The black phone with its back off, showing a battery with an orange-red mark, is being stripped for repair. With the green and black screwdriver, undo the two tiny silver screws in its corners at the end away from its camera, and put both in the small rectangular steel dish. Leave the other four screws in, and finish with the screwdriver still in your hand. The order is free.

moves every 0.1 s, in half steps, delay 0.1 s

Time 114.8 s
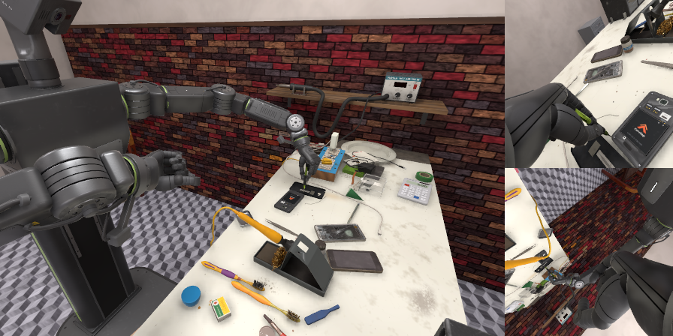C529 R474560350588524540454529584016t514520591i514559592m505537562r492534556l482533550e383552279 L549618448492599487440506580000t516471604i514454606m505462553r492466548l483468545e469556489

L495502496
L497504499
L497506499502502499500
hold
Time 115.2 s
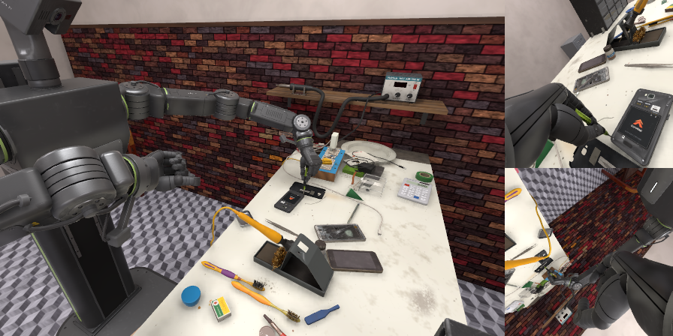C529 R474560350588524540454529584016t514520591i514559592m505537562r492534556l482533550e382552279 L549619448491599487454507588000t516471604i514454606m505462553r492466548l483468545e473559482

hold
hold
hold
L498500501500476500500
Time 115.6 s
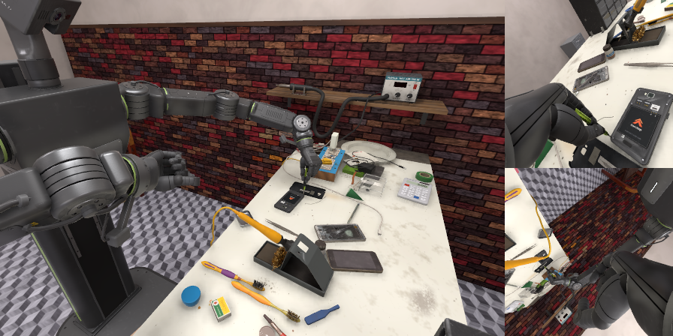C529 R474560350588524540454529584016t514520591i514559592m505537562r492534556l482533550e382552279 L549619448491599487454507588000t516471604i514455606m505462553r492466548l483468545e473559482

L497500504501450502500
L494500506501420502500
L492502507500404500500
L490500503497400499500e464454556
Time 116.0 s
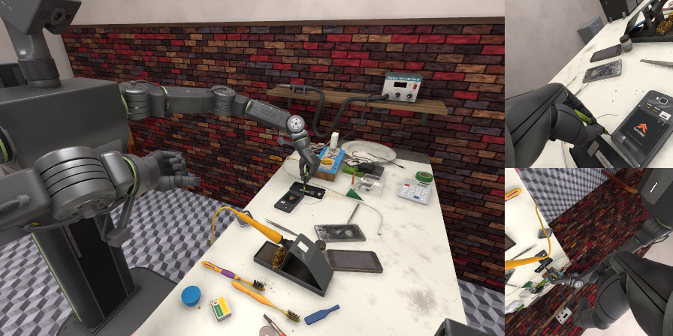C529 R474560350588524540454529584016t514520591i514559592m505537562r492534556l482533550e383552279 L549619448493599487431505572000t516471604i514454606m505462553r492466548l483468545e470557488

L491500500496406497500
L489502497496414497500
L489502497496410497500e488496511
L489502497498398496500e498506501
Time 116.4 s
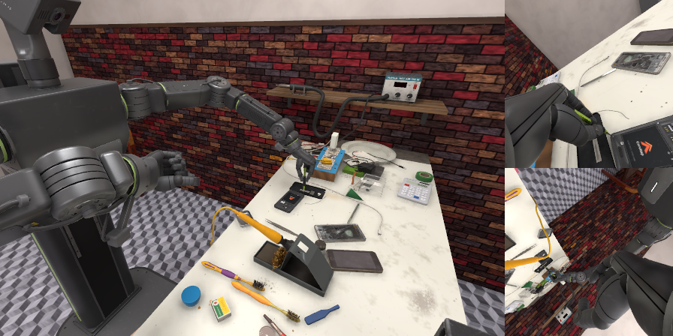C529 R474560350588524540454529584016t514520591i514559592m505537562r492534556l482533550e383552279 L548619449501599484404505527000t516471604i514454606m505462553r492466548l483468545e465550496

L493500499498384496500
L496500497500376496500
L496500497500372496500
L494500494501370497500
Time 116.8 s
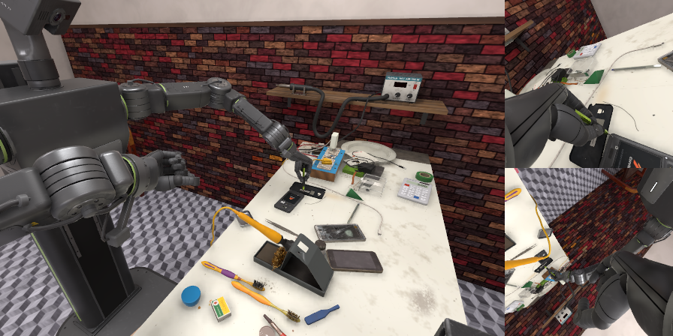C529 R474560350588524540454529584016t514520591i514559592m505537562r492534556l482533550e383552279 L547619449510599487406505465000t516471604i514455606m505462553r492466548l483468545e466551494

L492502493501376497500e562504400
L491504491502386499500e563472386
Re500498500 L493500495504410498500e555448391
L497496499504444500500e536456424
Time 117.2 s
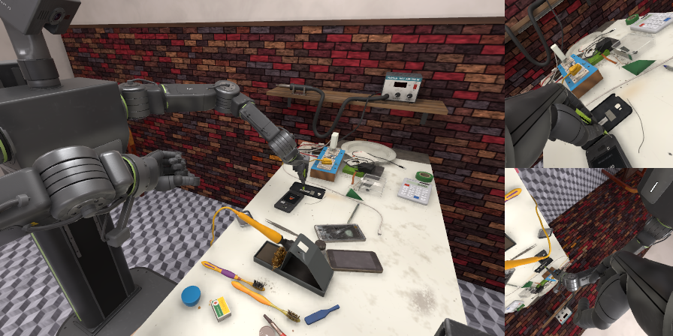C529 R474560350588524540454529584016t514520591i514559592m505537562r492534556l482533550e383552279 L546620448517598496449505414000t516471604i514455606m505462553r492466548l483468545e474552481

L499492503504480500500
L500490504502512499500
L500488504502548499500
L501488506500586500500e465484574
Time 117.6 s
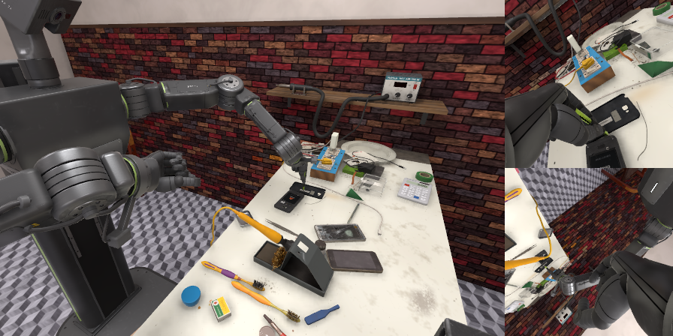C529 R474560350588524540454528584016t514520591i514559592m505537562r492534556l482533550e382552279 L546619448518598499459507409000t516471604i514454606m505462553r492466548l483468545e478546473

L503494505500618500500e449496598
L503498505500636500500
L503498505500638500500
L504496503500632500500
